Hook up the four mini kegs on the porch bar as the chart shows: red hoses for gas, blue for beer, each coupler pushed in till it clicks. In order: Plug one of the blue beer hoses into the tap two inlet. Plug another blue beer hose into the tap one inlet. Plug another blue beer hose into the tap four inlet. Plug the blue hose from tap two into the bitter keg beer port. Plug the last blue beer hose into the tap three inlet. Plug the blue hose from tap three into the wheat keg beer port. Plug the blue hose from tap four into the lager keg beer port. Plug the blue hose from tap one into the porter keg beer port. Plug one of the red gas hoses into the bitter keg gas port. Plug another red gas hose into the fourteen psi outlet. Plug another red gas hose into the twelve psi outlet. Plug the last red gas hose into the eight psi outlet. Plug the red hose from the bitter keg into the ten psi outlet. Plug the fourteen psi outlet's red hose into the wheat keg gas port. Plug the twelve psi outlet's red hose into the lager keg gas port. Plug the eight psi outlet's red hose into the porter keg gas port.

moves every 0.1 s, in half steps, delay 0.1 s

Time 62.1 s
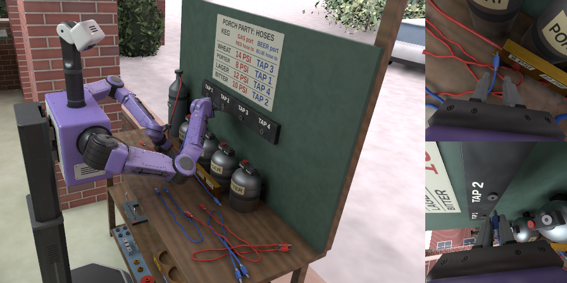C527 R513661652527531591521591463018e483674524 L463732650534585541577500436031e386652678

hold
hold
hold
hold
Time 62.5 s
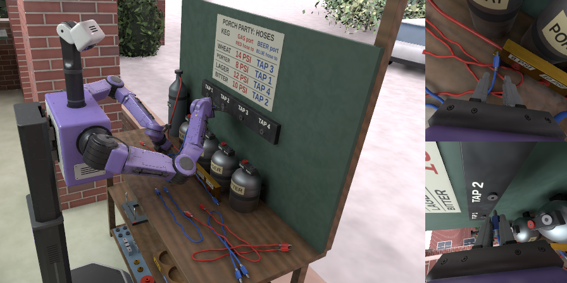C527 R513661652527531591521591463018e483674524 L463732650534585541577500436031e386652678

hold
hold
hold
hold
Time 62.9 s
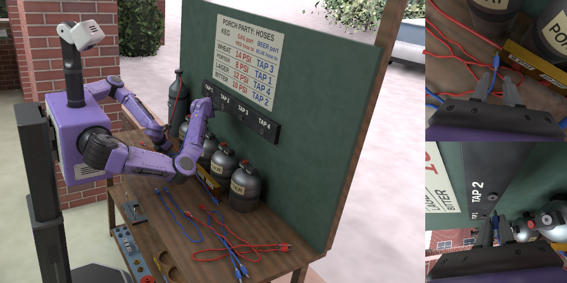C527 R513661652527531591521591463018e483674524 L463732650534585541577500436031e386652678

hold
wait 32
R515500511500502500500 L516512524494498505497
R530498519501504499500 L532524544488496511495
R538498525e491494532 L539536556484494512500
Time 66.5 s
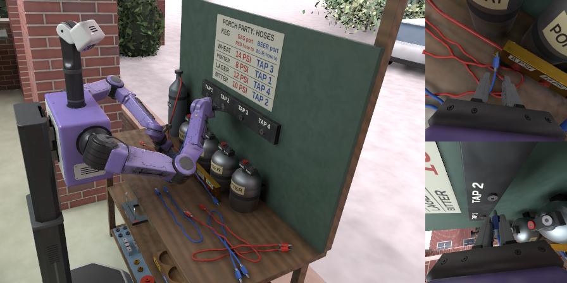C527 R513661652527531591521591463018e483674524 L463733650534585540577500436028e386653678

R538500525 L538542552484496512500
R536500522 L525548534
R532498517 L513546518
R533498516 L503534506
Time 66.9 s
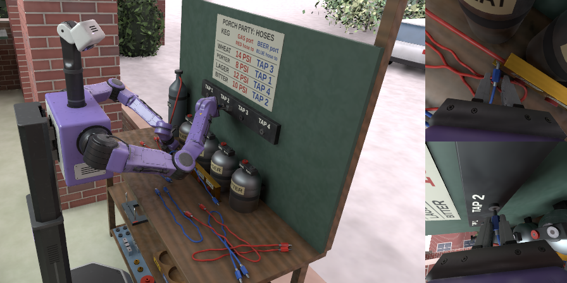C527 R520661656528530591521591464018e482672529 L469740659526590534578500438026e387656677

R534500518500500500500 L501520501
R539500519499496501500
R536500519499494501500
R534500518500500500500
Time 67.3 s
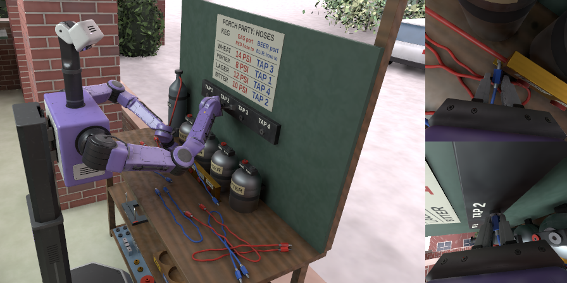C527 R523661657526532591521590463018e481670532 L469743658527590534578500438026e388658676

R526500514503510497500
R525502516505518493500
R522502515506520492500
R508502506506512495500
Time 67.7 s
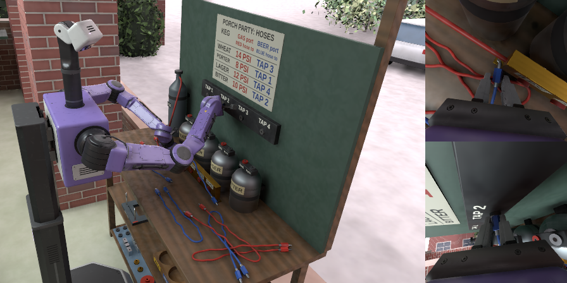C527 R523661658527532591520590462018e481668534 L469743658527590534578500438026e388658676

R496500498504500499500 L505506506499498501474
R493500495 L504504504
hold
hold
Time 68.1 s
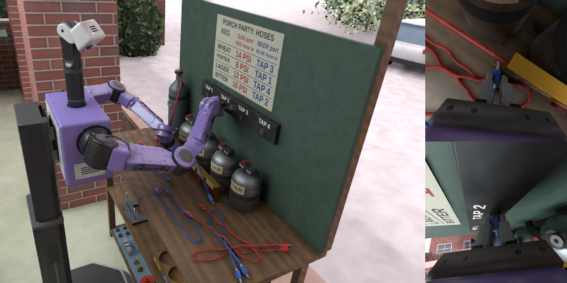C527 R523661658529530591521591464018e482670532 L469743659526591533579500438018e388658677

R493500498499498501500
hold
hold
hold
hold
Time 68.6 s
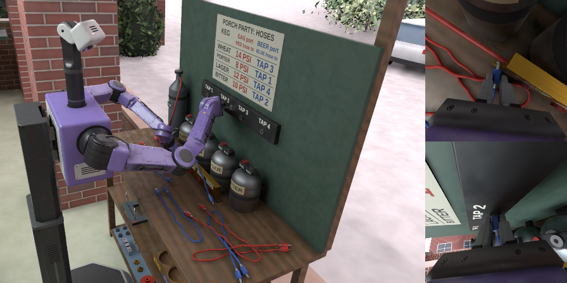C527 R523661658529530591521591464018e482670532 L469743659526591533579500439018e388658676

R500500500 L486494481
R505500503500500500513 L470488463
L459474451
R500500494 L458462449
R487496458496502501500 L462448454
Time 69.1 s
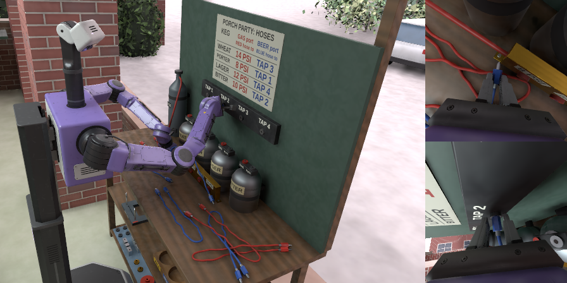C527 R524661658529530591521591464031e482669532 L466742655526590533579500438018e387657677

R477492414494506503500 L468436459
R479498369488512505500 L487420482501506501500
R486510341484516506500 L507402510501510501500
R501532327477522507500 L530382543500514503500
